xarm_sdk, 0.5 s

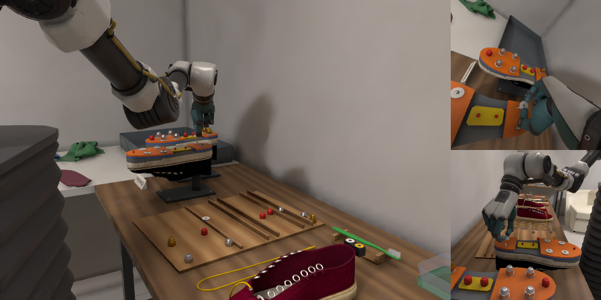R 644 -399 177, 0 0 -100, 100 3 0, 7, tips 17 28 107, 19 57 108, 7 44 65, -10 42 57, -21 41 52. Base. Camera -530 -368 418, 97 -10 -24, -10 -99 -1
arm.set_servo_cartesian([643.7, -399.2, 177.4, 180.0, -0.1, 91.6])
arm.set_gripper_position(66)
arm.move_thumb(17.0, 28.3, 106.7)
arm.move_index(18.7, 57.4, 107.8)
arm.move_middle(6.5, 44.1, 64.6)
arm.move_ring(-10.3, 42.4, 57.3)
arm.move_little(-21.3, 40.9, 52.2)
base.move(0.0, 0.0, 0.0)

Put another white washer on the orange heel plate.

arm.set_servo_cartesian([643.3, -400.7, 158.4, 180.0, -0.1, 91.6])
arm.set_gripper_position(32)
arm.move_thumb(16.4, 29.8, 105.4)
arm.move_index(18.9, 53.4, 106.1)
arm.move_middle(6.5, 44.1, 65.4)
arm.move_ring(-10.0, 41.8, 57.4)
arm.move_little(-20.9, 40.9, 52.2)
base.move(-0.1, -0.1, 0.0)
